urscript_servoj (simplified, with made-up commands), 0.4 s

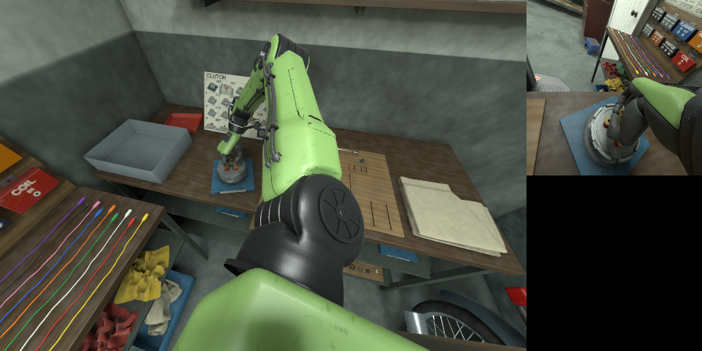R joints -60 116 73 57 64, 393 -469 108, -14 3 -99, 43 90 -3, 2, tips 17 33 106, 19 56 109, 7 45 62, -10 43 56. Torso joints 762. Base. Head -66 52. Camera 80 -69 660, 25 -56 -79, -91 -41 0
servoj([-1.0459, 2.0260, 1.2673, 0.9880, 1.1170])
rq_move(249)
set_thumb([0.017, 0.033, 0.106])
set_index([0.019, 0.056, 0.109])
set_middle([0.007, 0.045, 0.062])
set_ring([-0.010, 0.043, 0.056])
set_torso([0.762])
set_base([0.000, 0.000, 0.0000])
set_head([-1.1527, 0.9089])

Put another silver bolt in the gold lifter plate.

servoj([-1.0427, 2.0241, 1.2694, 0.9885, 1.1175])
rq_move(255)
set_thumb([0.017, 0.035, 0.104])
set_index([0.020, 0.050, 0.106])
set_torso([0.752])
set_base([0.000, 0.000, -0.0001])
